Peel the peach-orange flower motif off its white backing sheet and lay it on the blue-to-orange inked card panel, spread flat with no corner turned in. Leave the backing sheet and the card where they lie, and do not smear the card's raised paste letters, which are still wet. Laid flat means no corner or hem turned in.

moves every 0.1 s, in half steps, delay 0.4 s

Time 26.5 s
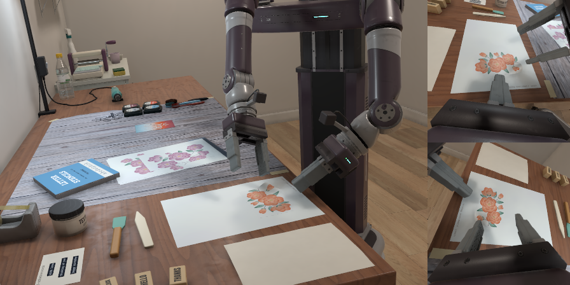C519 R511599477501573432425456451063e518504563 L532606464419559495494500600000e591519510

R500504506515486530500
R500504506515486530495e520502496
R504508505513488528500
R506514500511492522500e519510489
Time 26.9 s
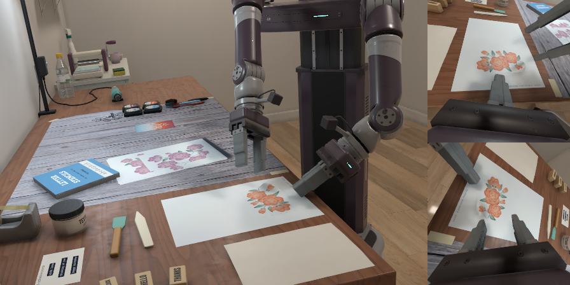C519 R510598480489580440442446438050e522505565 L532607464418557494494501600000e591522510

R507520496506496513500e514514488
R508522494
R506516495
hold
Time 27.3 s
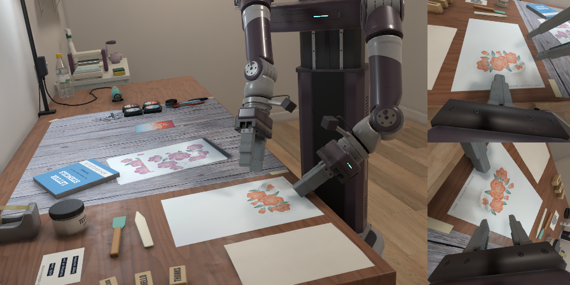C519 R511599482478582447461442428045e526507563 L532607464418557494494501600000e591522510

hold
hold
hold
R498504494
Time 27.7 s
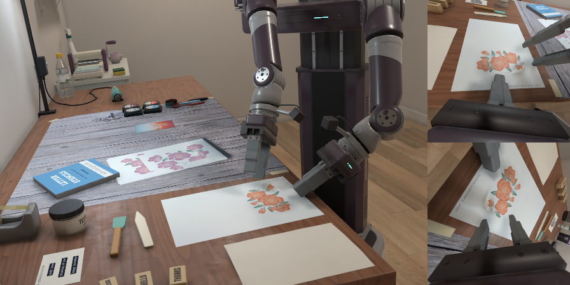C519 R512603481475582448464442427045e527510562 L532607464418557494494501600000e591522510

R497510490
R497514490
R499512490500502500500
R499510493
R499510496
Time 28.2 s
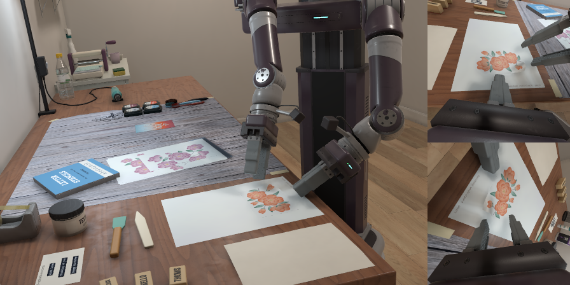C519 R512604480475582448464442427045e527511561 L532607464418557494494501600000e591522510

hold
hold
hold
hold
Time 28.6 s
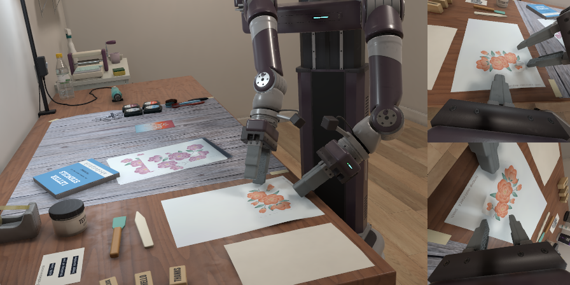C519 R512605479474582448464442427044e527513560 L532607464418557494494501600000e591522510

R500504497
R502500496
R502500493
R501500489
R502500487497500503500
R504498489493500504500
R502498493491500505500
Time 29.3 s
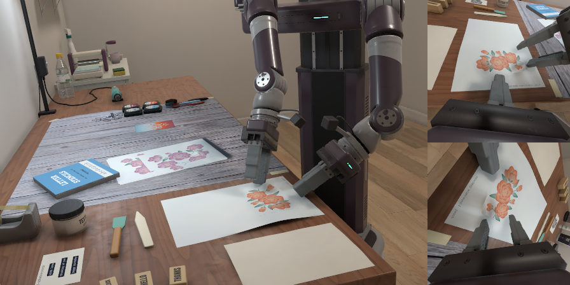C519 R512605478474582448464442427045e527513560 L532607464418557494494501600000e591522510

R502498493491500505500e506516516
R502500496493500504500
hold
hold
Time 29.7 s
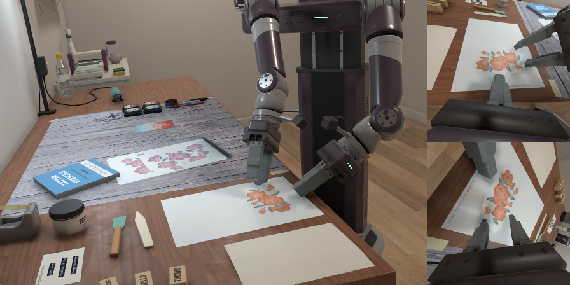C519 R513605476472579445465438430045e528516562 L532607464418557494494501600000e591522510

hold
hold
hold
hold
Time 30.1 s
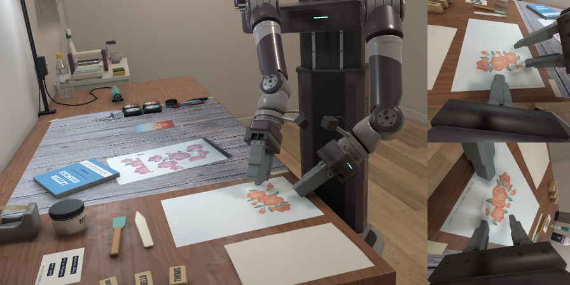C519 R513604476471576442466435432045e529518563 L532607464418557494494501600000e591522510

R500502500
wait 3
R502500496494500502500
R503498495488500505500e506516516
R503496495488500508500
R506496492487500509500
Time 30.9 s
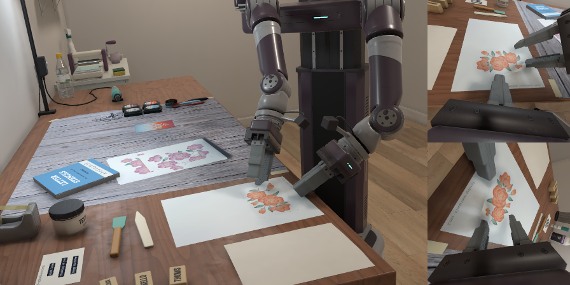C519 R513604476471576442466435432045e529518564 L532607464418557494494501600000e591522510

R508498494485500507500
R509498495484500506500
R510498497485500507500
R510498497487500506500
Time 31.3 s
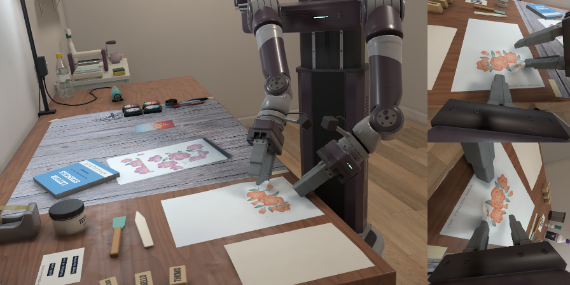C519 R514603475467569435470428438045e531521567 L532607464418557494494501600000e591522510

R506498495493500504500
hold
hold
hold
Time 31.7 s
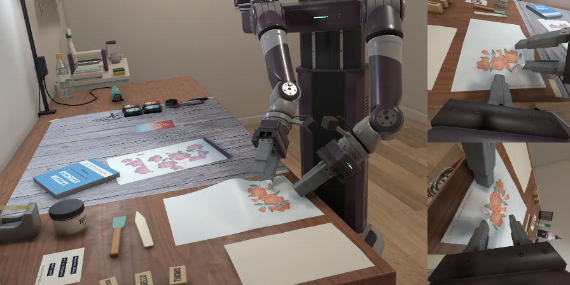C519 R517603475464559428473420447045e533523568 L532607464418557494494501600000e591522510

R501508504500500500483e502498499
R502512509500500500468e502498499
R502514509e501500502
R502512509500500500487e501502502
R502512509e501500502
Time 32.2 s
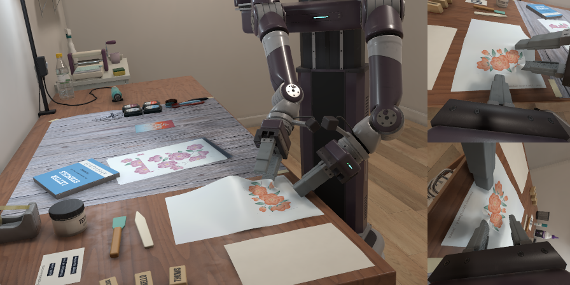C519 R517603475464559428474419447040e533524568 L532607464418557494494501600000e591522510

R502510509e501500502
Re501500502
hold
hold
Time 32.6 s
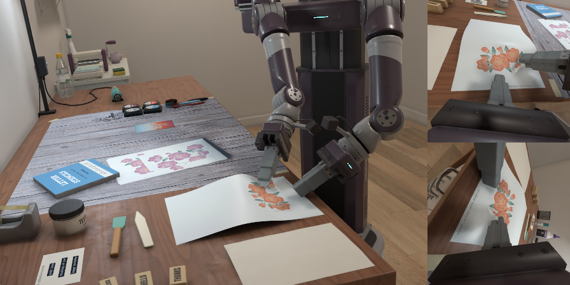C519 R518605477464559427474419448001e534524568 L532607464418557494494501600000e591522510

R494498502
R492492506e497482500
R489490509
R489492509e496480498 Le495510504
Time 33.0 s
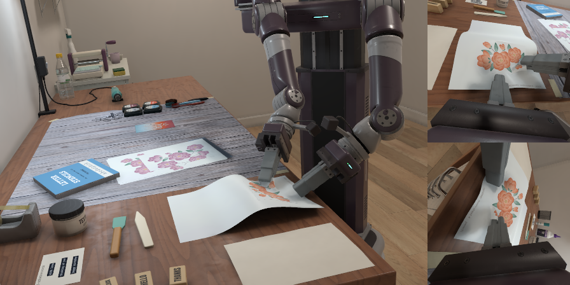C519 R518606478464559427474419448001e534524568 L532607464418557494494501600000e591522510

R494496505e497486497
R497498500
hold
hold
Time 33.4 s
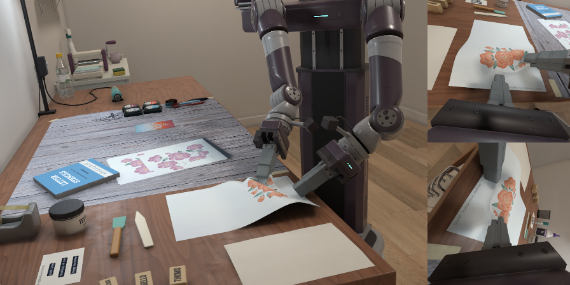C519 R516604480464559427474419447001e533520569 L532607464418557494494501600000e591522510

hold
hold
R492496491
R487490485498500501500
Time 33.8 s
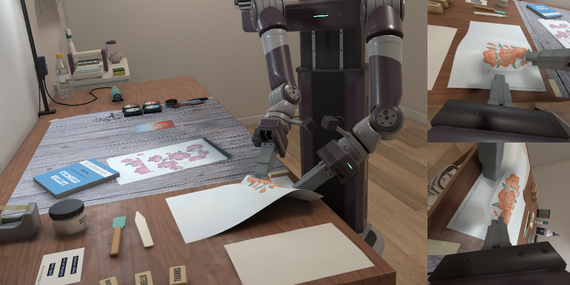C519 R516603480464559427474419447001e533519568 L532607464418557494494501600000e591522510

R484488485e492490488
R484484482498500501500e493486485
R484482482e491482484
R484478482498500501500e491478484
R486476483e491478487
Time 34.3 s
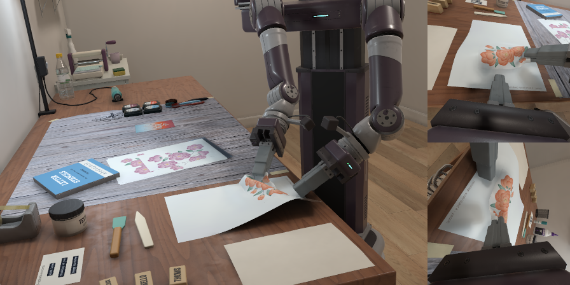C519 R514602478464558427475418448001e532518567 L532607464418557494494501600000e591522510

R486474483e492480491
R487478485498500501500e494484492
R490482488e495488494
R495490491
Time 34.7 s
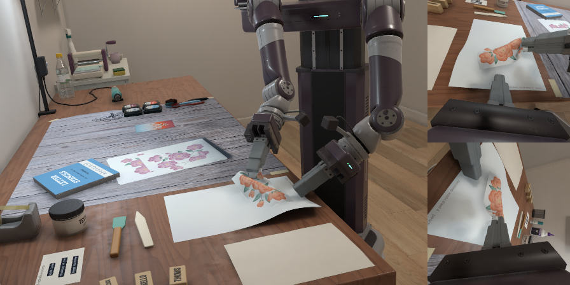C519 R511597474463557426475418449001e530514564 L532607464418557494494501600000e591522510

R498496494
hold
hold
hold
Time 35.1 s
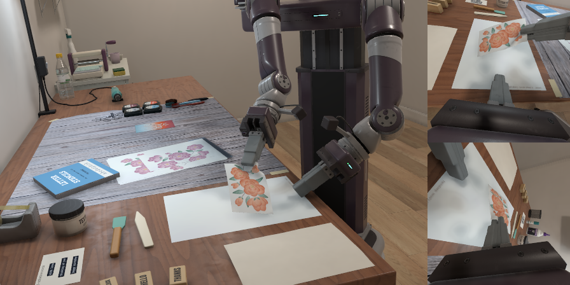C519 R509592472463556426476417450001e529511563 L532607464418557494494501600000e591522510

R500486503 L502510506
R501466507 L505496506502498496510
R496448517500502500500 L510476505502500496506
R485440531500506500500 L517454504500500497507
R460446552499514498500 L533438508
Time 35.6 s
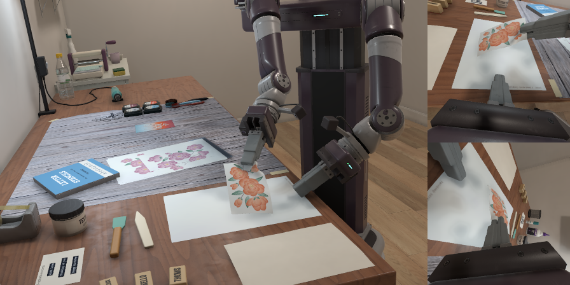C519 R508590472463556426476417450001e529510563 L532607464418558494493500600000e591521510

R436462567499520498500 L547432509500500500519
R424476575498522501500 L555430509
R420484579498524501500 L556430507500502500512
R421486583498526501500 L553434507
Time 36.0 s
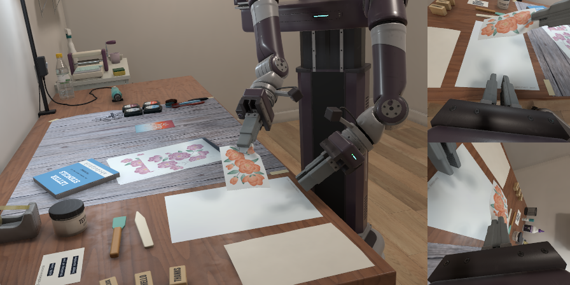C519 R505580478460556427473417451001e528496566 L537599464419558494492500600017e593509507

R422488587500528500500 L548438507502502499505
R426488592500528500500 L535454507
R427490593498526501500 L522468507
R431492595498526501500 L511484504
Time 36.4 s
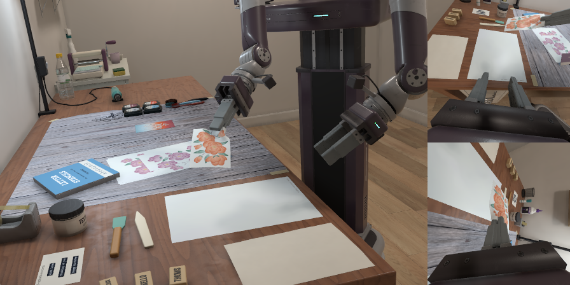C519 R488576495449555434465417458001e522488573 L549584465419558493492501600045e601492506

R435492600497528500500 L503494503
R439494602497528500500
R443494603498528501500
R448496605498528501500
